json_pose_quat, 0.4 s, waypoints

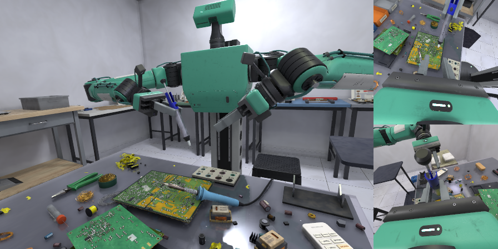R 544 18 257, 13 95 -29, 99 -14 -2, 20. L 554 158 227, 4 -81 -58, -100 -7 4, 33. Base. Camera 1018 289 333, -88 -44 -21, -43 90 -5
{"right": {"position": [0.544, 0.018, 0.257], "rotation": [0.396, -0.609, -0.523, -0.446], "gripper": 0.020}, "left": {"position": [0.554, 0.158, 0.227], "rotation": [0.322, 0.658, -0.599, 0.323], "gripper": 0.033}, "base": [0.000, 0.000, 0.000]}

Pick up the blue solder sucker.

{"right": {"position": [0.523, -0.033, 0.233], "rotation": [0.311, -0.695, -0.520, -0.388], "gripper": 0.000}, "left": {"position": [0.544, 0.204, 0.171], "rotation": [0.235, 0.747, -0.551, 0.288]}}
